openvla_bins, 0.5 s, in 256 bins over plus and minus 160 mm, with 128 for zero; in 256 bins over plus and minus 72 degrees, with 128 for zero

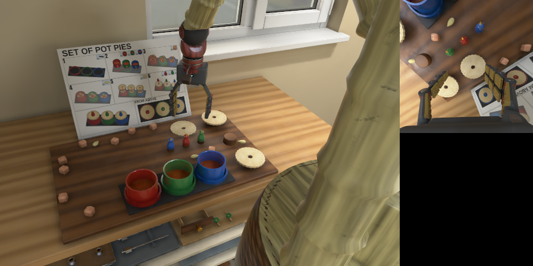R -32 -71 1031, -5 79 61, -99 -14 9, 99. Base. Camera 651, 6 -80 -59

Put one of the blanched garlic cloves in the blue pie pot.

199 131 103 132 63 79 75 128 128 128
